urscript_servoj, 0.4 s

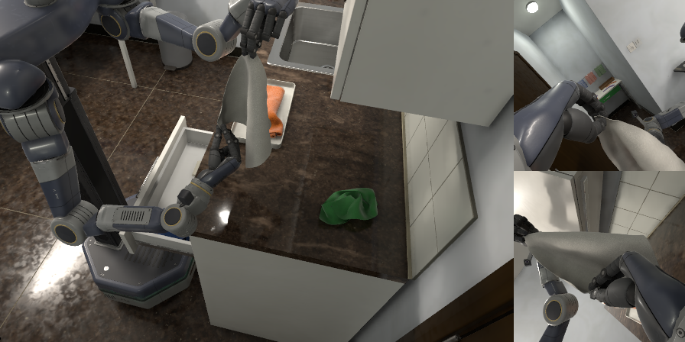R joints 55 22 -55 93 124 -63 23, 458 -75 1141, -31 85 44, 94 34 0, 0, tips 16 41 126, 25 50 126, 5 49 126, -10 43 56, -22 42 51. L joints -11 97 16 38 66 -115 -50, 517 -38 1349, -16 -55 -82, 20 80 -57, 0, tips 14 -44 122, 23 -54 124, 6 -54 124, -10 -43 56, -22 -42 51. Torso joints 604. Base. Camera 658 -655 1761, -11 61 -79, 97 23 3
servoj([0.9569, 0.3844, -0.9595, 1.6183, 2.1727, -1.1075, 0.4010]) # right
rq_move(255) # right
set_thumb([0.016, 0.041, 0.126]) # right
set_index([0.025, 0.050, 0.126]) # right
set_middle([0.005, 0.049, 0.126]) # right
set_ring([-0.010, 0.043, 0.056]) # right
set_little([-0.022, 0.042, 0.051]) # right
servoj([-0.1919, 1.6843, 0.2770, 0.6581, 1.1479, -2.0015, -0.8805]) # left
rq_move(255) # left
set_thumb([0.014, -0.044, 0.122]) # left
set_index([0.023, -0.054, 0.124]) # left
set_middle([0.006, -0.054, 0.124]) # left
set_ring([-0.010, -0.043, 0.056]) # left
set_little([-0.022, -0.042, 0.051]) # left
set_torso([0.604])
set_base([0.000, 0.000, 0.0000])

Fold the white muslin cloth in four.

servoj([1.0379, 0.4572, -0.9610, 1.6484, 2.1119, -1.1572, 0.4291]) # right
rq_move(254) # right
set_thumb([0.017, 0.064, 0.117]) # right
set_index([0.021, 0.039, 0.121]) # right
set_middle([0.005, 0.038, 0.120]) # right
set_little([-0.021, 0.042, 0.051]) # right
servoj([-0.1602, 1.5612, 0.1642, 0.9189, 1.2200, -1.9334, -0.6902]) # left
set_thumb([0.017, -0.052, 0.118]) # left
set_index([0.022, -0.049, 0.122]) # left
set_middle([0.005, -0.049, 0.121]) # left
set_little([-0.021, -0.041, 0.052]) # left
set_base([0.000, 0.000, 0.0003])
